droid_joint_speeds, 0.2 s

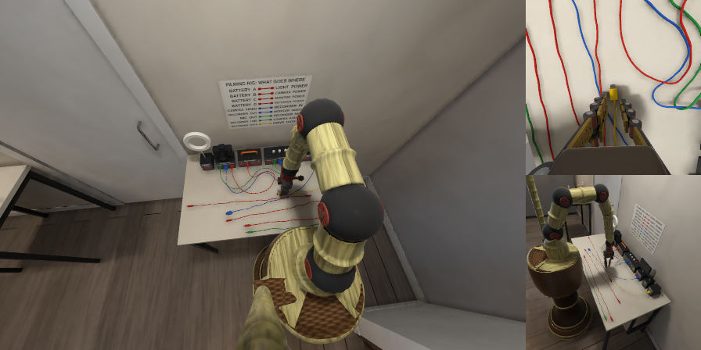R joints -1 24 51 96 7 9 -95, 462 13 51, 0 2 -100, 100 -1 0, 25. Torso joints 378. Base. Head -6 61. Camera 43 185 1051, 48 -5 -88, -11 -99 0

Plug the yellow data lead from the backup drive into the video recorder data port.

[0.01, 0.15, 0.06, -0.15, 0.02, -0.06, -0.21, 0.81, 0.000, 0.000, 0.000, 0.00, 0.00, 0.00]
